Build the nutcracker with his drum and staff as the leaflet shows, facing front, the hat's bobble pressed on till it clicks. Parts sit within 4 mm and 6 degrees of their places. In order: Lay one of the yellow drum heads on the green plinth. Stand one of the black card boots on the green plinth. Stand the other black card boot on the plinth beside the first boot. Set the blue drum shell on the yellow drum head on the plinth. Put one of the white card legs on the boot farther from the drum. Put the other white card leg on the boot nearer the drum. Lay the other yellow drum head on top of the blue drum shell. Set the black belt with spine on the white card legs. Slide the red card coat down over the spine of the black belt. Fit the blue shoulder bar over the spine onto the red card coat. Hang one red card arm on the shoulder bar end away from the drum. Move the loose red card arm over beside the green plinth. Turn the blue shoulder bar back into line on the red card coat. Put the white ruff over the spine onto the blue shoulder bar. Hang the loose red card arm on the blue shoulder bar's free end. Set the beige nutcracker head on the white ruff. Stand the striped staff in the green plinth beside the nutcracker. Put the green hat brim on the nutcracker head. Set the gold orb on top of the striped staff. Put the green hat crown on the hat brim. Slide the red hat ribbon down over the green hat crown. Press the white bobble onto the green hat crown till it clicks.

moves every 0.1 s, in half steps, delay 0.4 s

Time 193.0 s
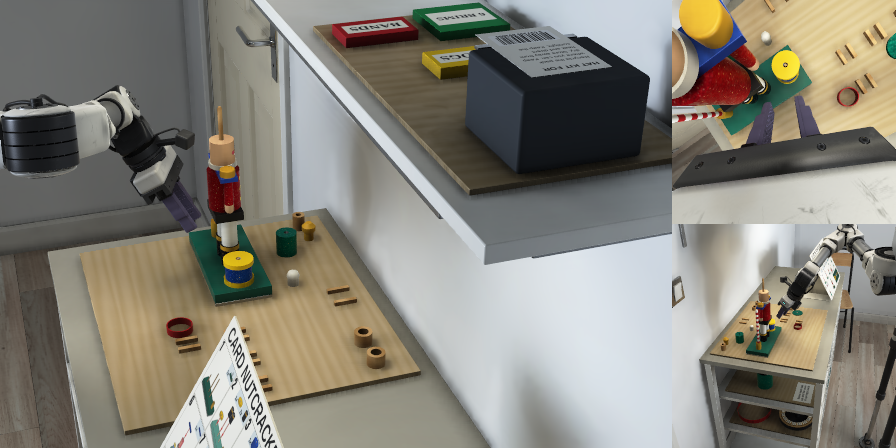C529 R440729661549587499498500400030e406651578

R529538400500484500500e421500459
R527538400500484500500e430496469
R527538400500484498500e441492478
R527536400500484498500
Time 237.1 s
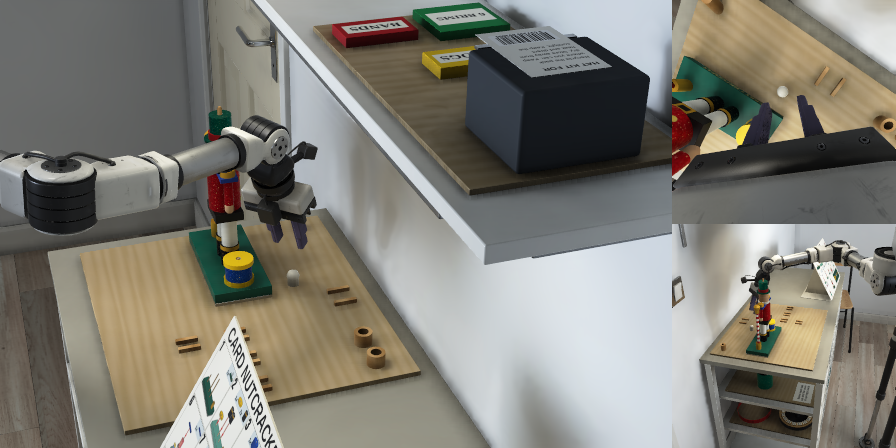C529 R480741665513595529590501457037e412673581

hold
hold
R500500500
hold
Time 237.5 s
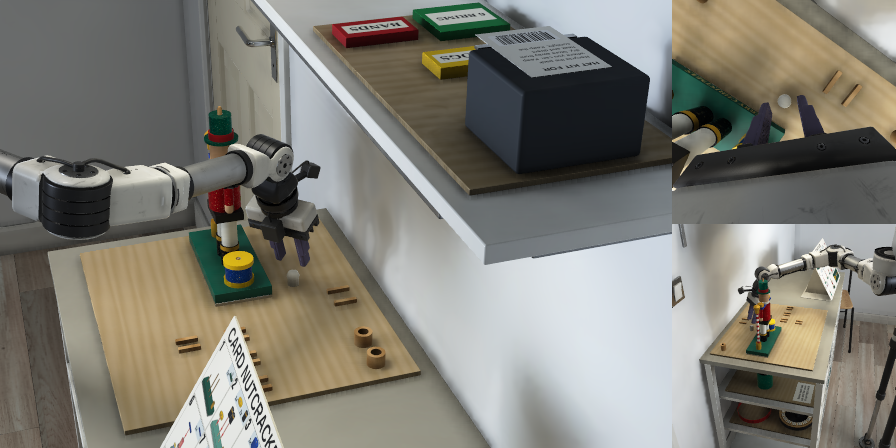C529 R480747667513595528590500457037e414676584

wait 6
R500508500
R500520502
R498534502
R498542502
R500536502
R500526502
hold
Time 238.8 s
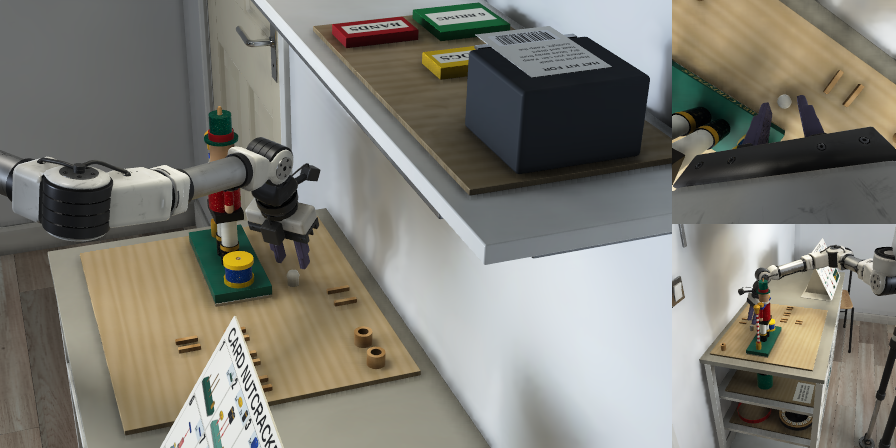C529 R480750668513595528590500457037e414678584

R500504500
hold
R500500500500500502478
hold
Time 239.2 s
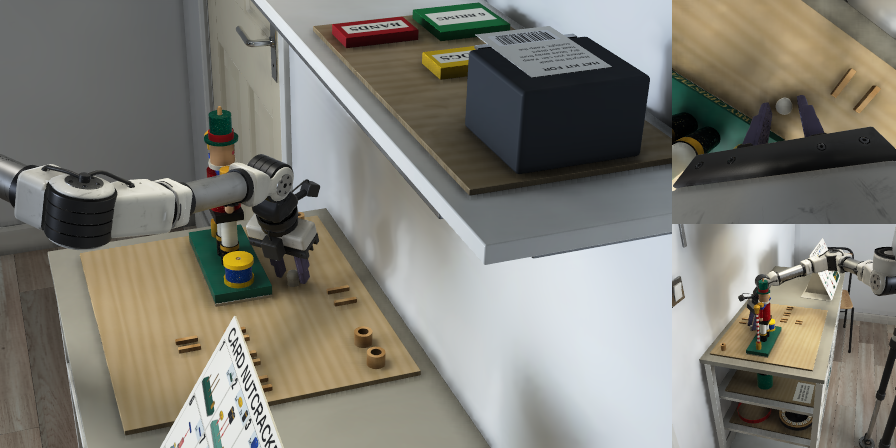C529 R480757668513595528590500457037e414681585

hold
hold
hold
hold
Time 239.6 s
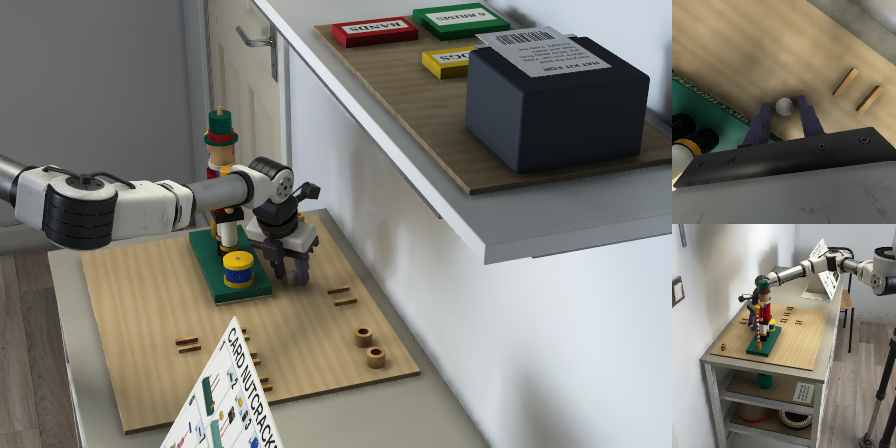C529 R480757668512595528590501457036e414681585

R500500500500500500492
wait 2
R500484498
R498466494
R497440488500502500500
R495420482502506500500
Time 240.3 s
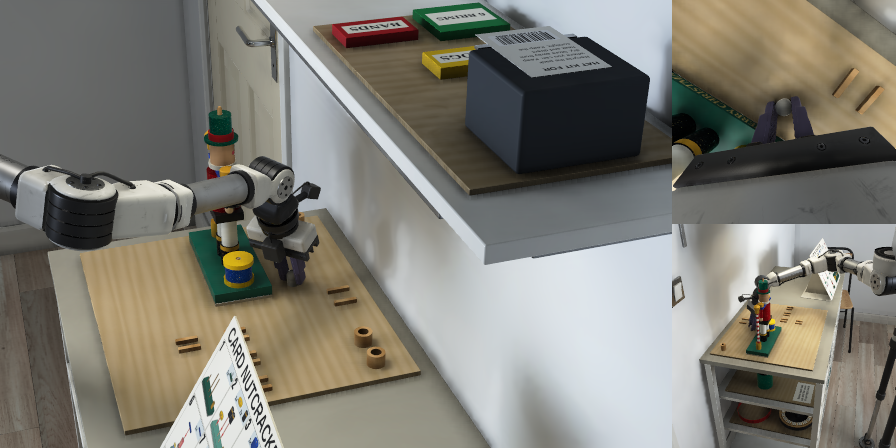C529 R480757668512595528590501457021e414681585

R496406476500508500500
R496400474500508500500
R494396476500508500500
R490396475500508500500
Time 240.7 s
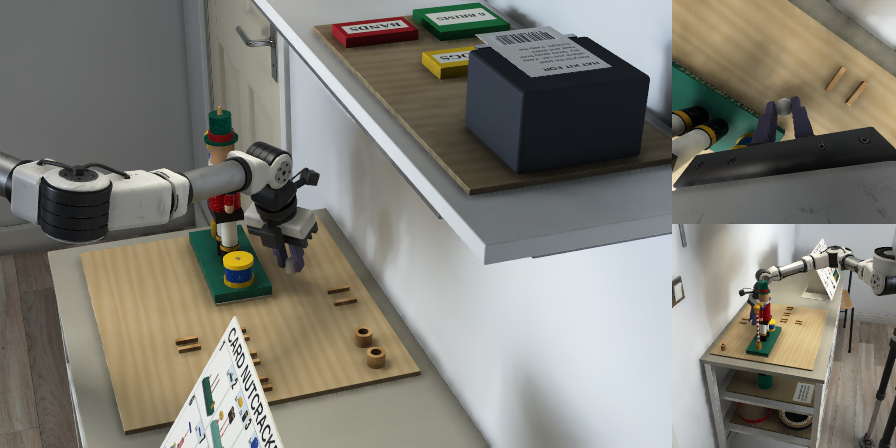C529 R480745665513595528589501455021e412674582

R481398481500508502500
R473400488500508502500
R460404495500508500500e473450484
R452408503500508500500e473454486
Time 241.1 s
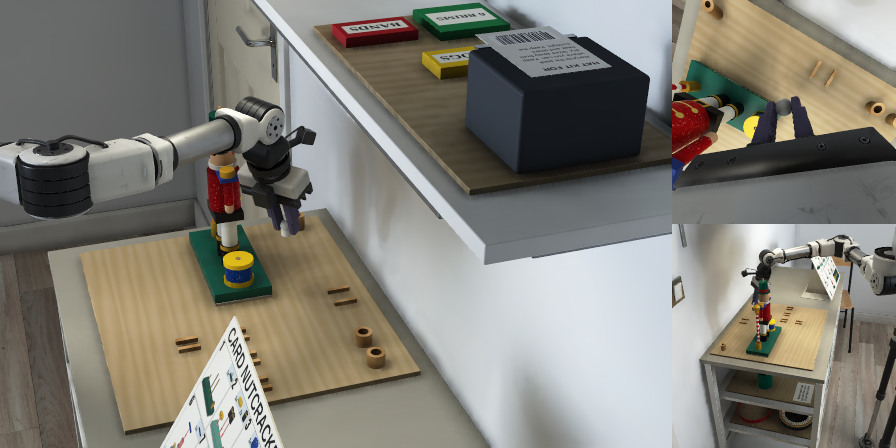C529 R478723660516595527586500449021e408662577

R443412512500510502500
R438418522500510502500
R437424536500508500500
R439430548500508500500e499468514
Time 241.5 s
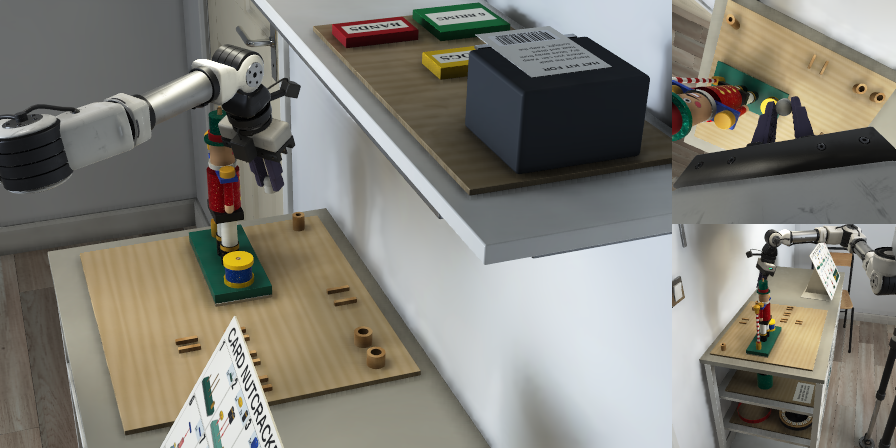C529 R471704658517595526583500445021e404654574

R444438558500508502500e516484523
R452448563500508502500e528494532
R466464554e530504530
R479480537500504500500e522504524
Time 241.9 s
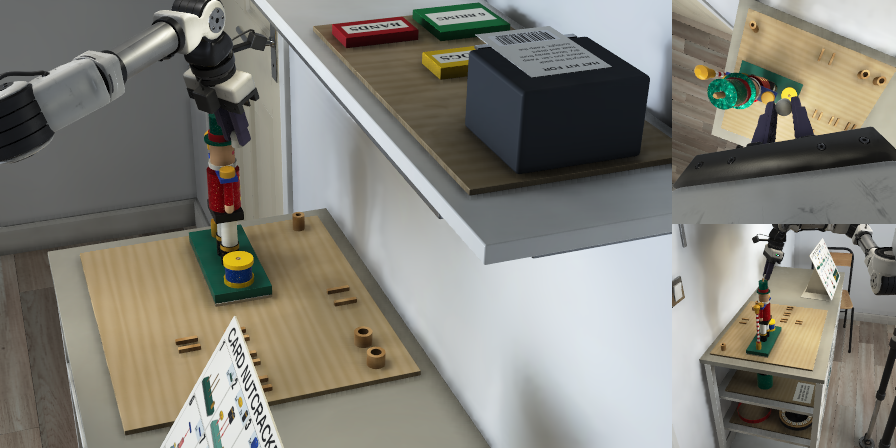C529 R458686664519595524579500439021e398642573

R491492517
hold
hold
hold
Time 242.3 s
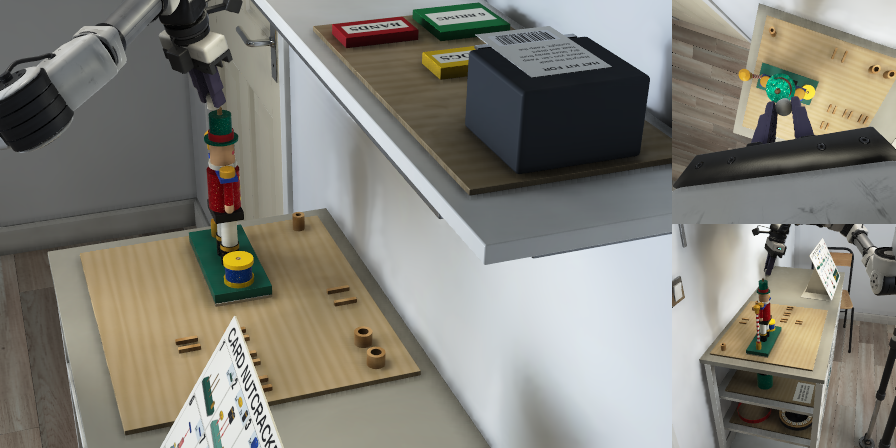C529 R449676675519595523576500435021e403640579

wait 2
R507502509
R513504515
R513508515
R511510511
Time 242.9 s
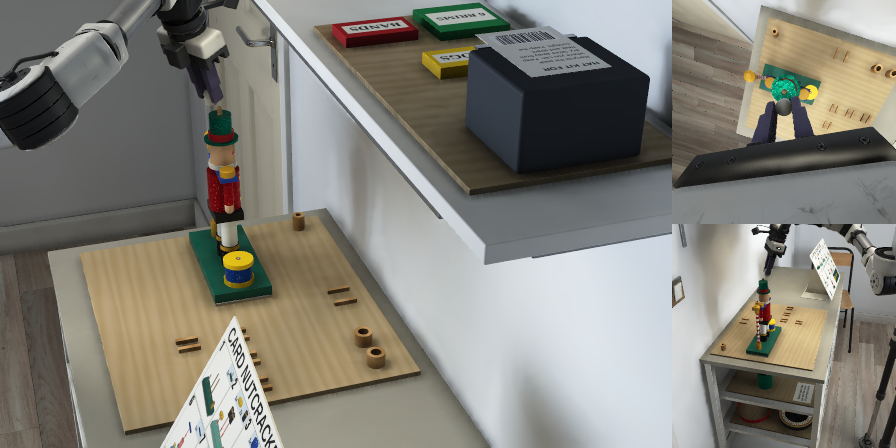C529 R448676676520595523575500434021e404640581

R508512507
R502514502
R500514500
R500510500
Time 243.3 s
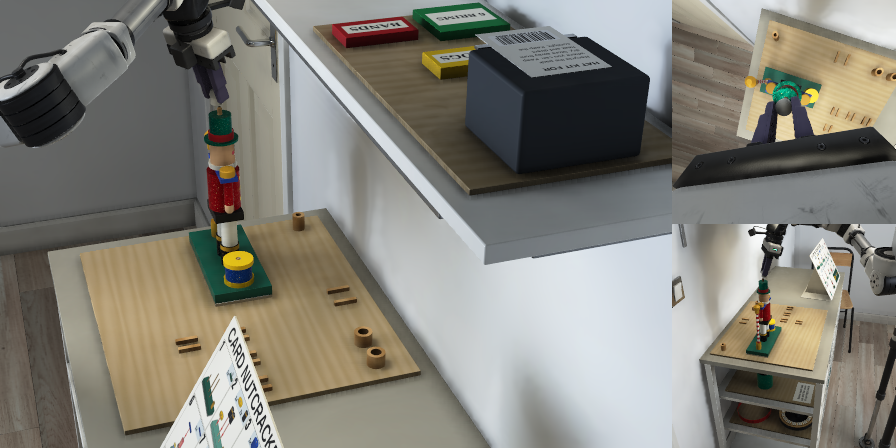C529 R451677679519595523575500434021e407641584

hold
R500502500
hold
hold
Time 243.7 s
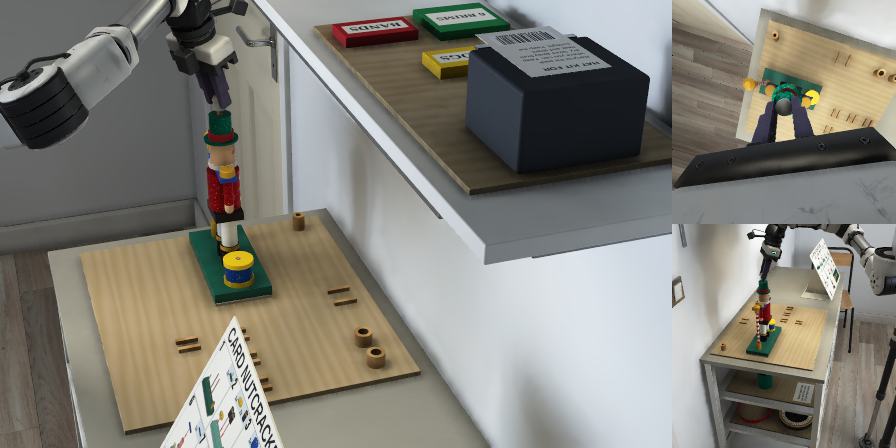C529 R451680680520595523575500434021e407642584

R500504500
R500508500
R500510500
R500512500
R500514500
R500516500
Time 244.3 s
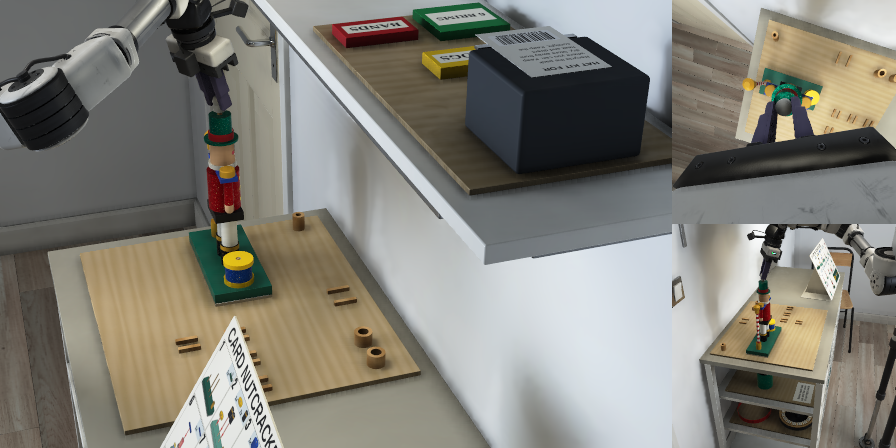C529 R451681680520595523575500434021e407642583

hold
hold
hold
hold
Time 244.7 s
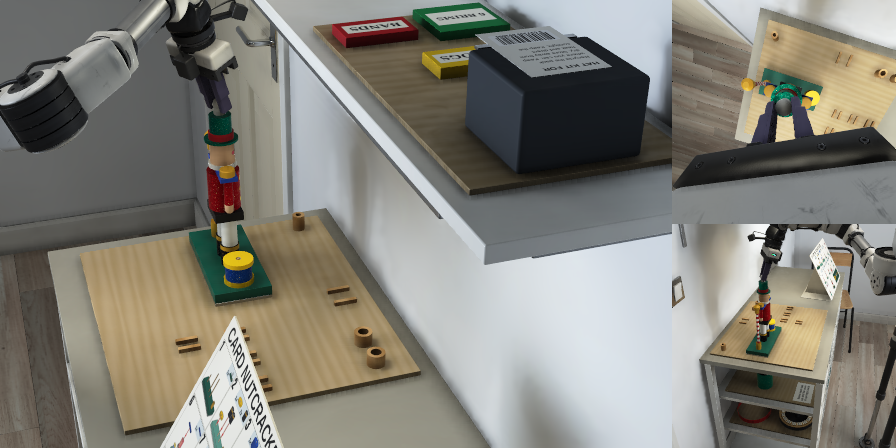C529 R451682679520595523575500434021e407643583

hold
R500510502
R500504502
R502498502
R500492500
R500490500
hold
